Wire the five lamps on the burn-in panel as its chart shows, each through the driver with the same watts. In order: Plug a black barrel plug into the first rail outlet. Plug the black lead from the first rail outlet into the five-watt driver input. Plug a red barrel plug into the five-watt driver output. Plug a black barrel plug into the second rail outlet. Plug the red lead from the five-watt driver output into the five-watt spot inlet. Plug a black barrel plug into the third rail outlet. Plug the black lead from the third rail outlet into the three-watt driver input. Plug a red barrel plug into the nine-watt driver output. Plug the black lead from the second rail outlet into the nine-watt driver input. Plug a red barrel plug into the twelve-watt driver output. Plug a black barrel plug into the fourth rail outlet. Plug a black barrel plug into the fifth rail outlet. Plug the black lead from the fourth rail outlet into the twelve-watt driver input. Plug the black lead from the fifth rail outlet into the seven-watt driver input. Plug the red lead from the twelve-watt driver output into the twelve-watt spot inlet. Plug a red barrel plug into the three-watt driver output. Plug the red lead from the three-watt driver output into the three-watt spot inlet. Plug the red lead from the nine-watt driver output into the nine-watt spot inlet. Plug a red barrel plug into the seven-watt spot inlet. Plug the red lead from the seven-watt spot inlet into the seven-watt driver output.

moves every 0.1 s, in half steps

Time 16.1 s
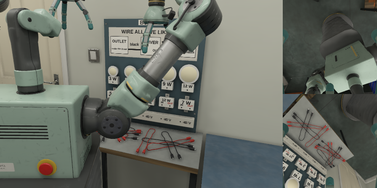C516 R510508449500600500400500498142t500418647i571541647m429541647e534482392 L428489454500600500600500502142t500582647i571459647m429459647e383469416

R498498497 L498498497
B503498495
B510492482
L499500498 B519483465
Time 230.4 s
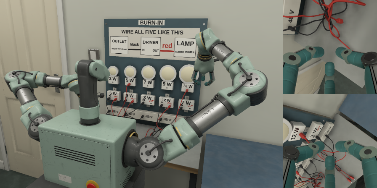C516 R574549491519583552473556421023t500481647i517510646m483510647e581534402 L434605523527584547547531418024t500520646i517490647m483490647e348553493

L536534483514576539500
L539538486514576539500
L541542489514576539500
L541548496516572537500
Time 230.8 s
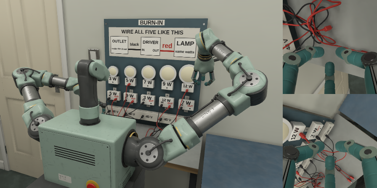C516 R574549491519583552473556421023t500481647i517510646m483510647e582534402 L440611521526586543502544410024t500520646i517490647m483490647e355550497

L541554502519568534500
L536560510520554525500
L528556518516540515500
L518540515512524509500
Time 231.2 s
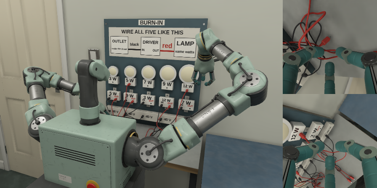C516 R574549491519583552473556421023t500481647i517510646m483510647e582534402 L447620522527586543467550420024t500520646i517490647m483490647e363551502

L508522510
hold
hold
hold
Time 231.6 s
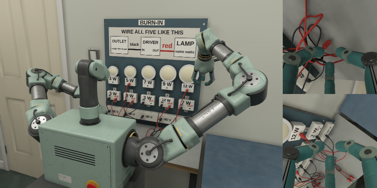C516 R574549491519583552473556421023t500481647i517510646m483510647e582534402 L448623524527586544462551423024t500520646i517490647m483490647e365552504

hold
hold
hold
R497498499 L496498499
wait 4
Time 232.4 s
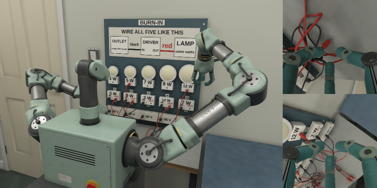C516 R574549491519583552473556421023t500481647i517510646m483510647e582534402 L447623524527586544462551423024t500520646i517490647m483490647e364552504

L505512509501498497500
L511528517503496497500
L518544525507494495500
R497498499 L519548529509492495500e538528529
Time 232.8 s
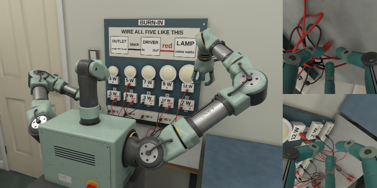C516 R573549491519583552473556421023t500481647i517510646m483510647e582534402 L449628527528584546464553423024t500520646i517490647m483490647e366555506

L518544527
L515534524506496498500
L511526519
L508518516
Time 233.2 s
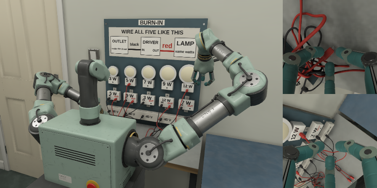C516 R573549491519583552473556421023t500481647i517510646m483510647e581534402 L452634531527583549467556424024t500520646i517490647m483490647e370558509

L506510511
L502504506t500496500i496503500m504503500
L501502502t500495500i495503500m505503500
Li495503500m505503500
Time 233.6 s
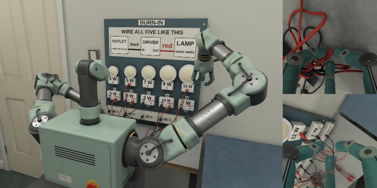C516 R573549491519583552473556421023t500481647i517510646m483510647e581534402 L452635532527583549467556424016t500516646i514492647m486492647e371559510

L500500500t500495500i496502499m504502499
L500498500t500495498i492504496m507504496
Lt500489495i484509491m515508491
L500498500t500489494i484509490m516509490
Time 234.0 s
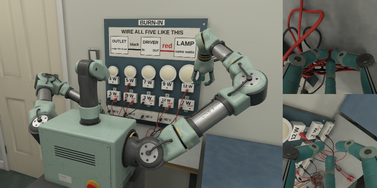C516 R573549491519583552473556421023t500481647i517510646m483510647e581534402 L452635532527583549467556424008t500511645i511495646m488495646e372559510

L500498500t500489495i483509490m518509490
hold
hold
Lt500491495i484508491m517508491
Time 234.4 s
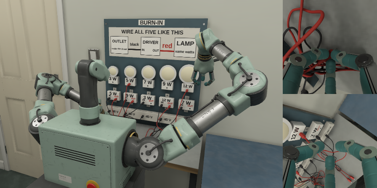C516 R573549491519583552473556421023t500481647i517510646m483510647e581534402 L453635532527583549467556424006t500511645i510496646m489495646e372559510

Lt500492496i487506492m514506492
Lt500494497i489505494m512505494
Lt500496498i491504495m510504495
Lt500497498i493503496m508503496
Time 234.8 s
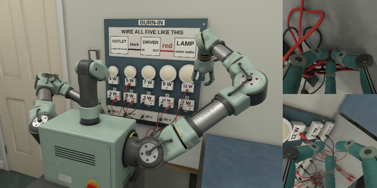C516 R573549491519583552473556421023t500481647i517510646m483510647e581534402 L453635532527583549467556424007t500511645i510496646m489495647e372559510

Lt500498499i494502497m507502497
Lt500499499i495501497m505501497
Lt500503501i500499499m501499499
L498498501t500507501i505496500m496496500
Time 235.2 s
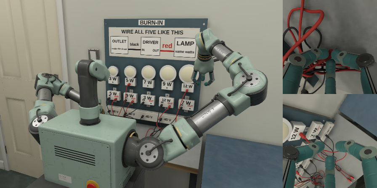C516 R573549491519583552473556421023t500481647i517510646m483510647e581534402 L453635532527583549467556424009t500512645i511495646m488495646e372559510

L499498503t500509501i506495500m495495500
L502500506i506495501m494495501
L503500508m495496500
L505500507
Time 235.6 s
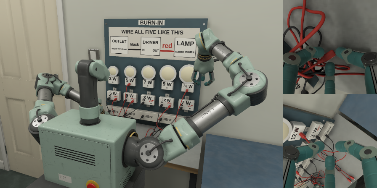C516 R573549491519583552473556421023t500481647i517510646m483510647e581534402 L453635533527583549467556424024t500520646i517490647m483490647e372560510

L503500508m498498500
hold
Lm500499500
L500498500
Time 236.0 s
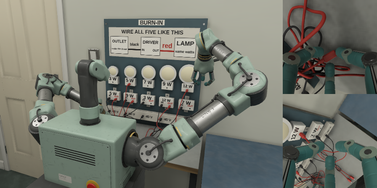C516 R573549491519583552473556421023t500481647i517510646m483510647e581534402 L453636534527583549467556424026t500520646i517490647m481489646e372560511

Lt500497500i496502500m503501500
Lt500496500i495503500m508505500
Lt500496500m504502500
Lt500496500i496503500m504502500
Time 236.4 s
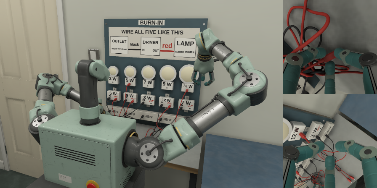C516 R573549491519583552473556421023t500481647i517510646m483510647e581534402 L453636534527583549467556424017t500516646i514492647m485492647e372560511

Lt500496500i499500499m500500499
Lt500495497i491505495m510505495
Lt500494497i489506495m511506495
Lt500495497i489506495m512506495
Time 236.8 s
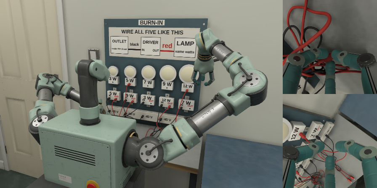C516 R573549491519583552473556421023t500481647i517510646m483510647e581534402 L453636534527583549467556424008t500511644i510496645m487494646e372560511

Lt500495498i489505495m512506495
Lt500495498i490504495m512506494
Lt500494497i489504494m513506493
Lt500493497i487505493m514507492
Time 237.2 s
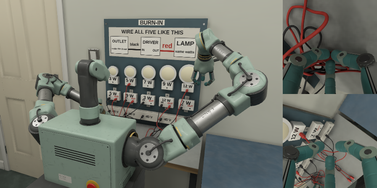C516 R573549491519583552473556421023t500481647i517510646m483510647e581534402 L453636534527583549467556424007t500511645i510497645m488494646e372560511

Lt500492496i486506492m515508491
Li485506491m516508490
Lt500490495i484507490m518509489
Lm519510489
Lt500489494i482508489m520510488
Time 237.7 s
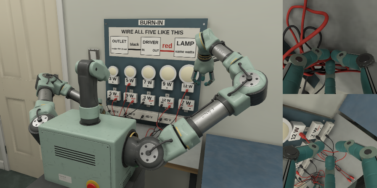C516 R573549491519583552473556421023t500481647i517510646m483510647e581534402 L453636534527583549467556424007t500511645i509497645m488494646e372560511

Lt500488494i481508488m521511487
Lt500487493i480509487m522512486
Lt500486493i479509486m523512485
L498496494t500486492i478510485m524513484
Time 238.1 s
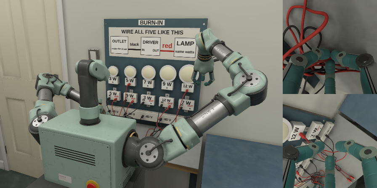C516 R573549491519583552473556421023t500481647i517510646m483510647e581534402 L453636534527583549467556424006t500510645i509497646m488494646e372560511

L493494486t500485491i477510484m525514483
L489490474t500484491i476511483m526514482
L486488467t500484490i476511482
L486488461494500502500
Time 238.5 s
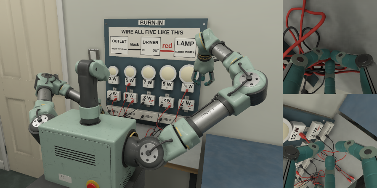C516 R573549492519583552473556421023t500481647i517510646m483510647e581534402 L452635532528583549467556424005t500510645i509498646m488493647e371559510

L488488460488498507500
L489490459478498510500t500485491i477510483m525514482
L489490459473500514500
L489490459470500517500
